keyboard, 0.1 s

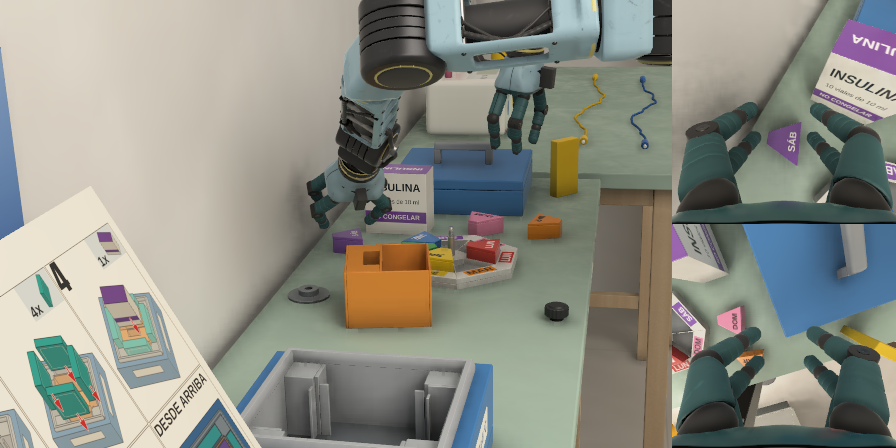R 268 414 1747, -9 99 9, 54 -3 84, 46, tips 19 -31 131, 19 31 131, -19 31 131, -19 -31 131. L -7 482 1620, -16 68 71, 98 2 20, 54, tips 19 35 131, 19 -35 131, -19 -35 131, -19 35 131. Base. Camera 545, -1 30 95, 100 4 0

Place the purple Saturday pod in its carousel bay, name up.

L> f3 x1 index 0 1 0 ring 0 -1 0
